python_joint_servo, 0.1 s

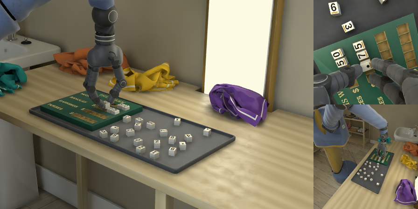R joints -42 135 29 121 -54 16 21, 648 -370 59, 0 1 -100, -67 74 1, 12, tips 0 -17 177, 15 18 179, -15 16 178. Torso joints 577. Base. Camera -769 -947 629, 90 26 -36, 29 -96 2
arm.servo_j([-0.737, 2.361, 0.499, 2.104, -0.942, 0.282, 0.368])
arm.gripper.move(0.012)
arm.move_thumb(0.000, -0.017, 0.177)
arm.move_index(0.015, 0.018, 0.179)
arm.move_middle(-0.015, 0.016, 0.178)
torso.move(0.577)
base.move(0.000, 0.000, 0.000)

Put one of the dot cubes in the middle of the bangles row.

arm.servo_j([-0.748, 2.362, 0.498, 2.102, -0.934, 0.273, 0.369])
arm.gripper.move(0.000)
arm.move_thumb(0.000, -0.014, 0.176)
arm.move_index(0.015, 0.015, 0.178)
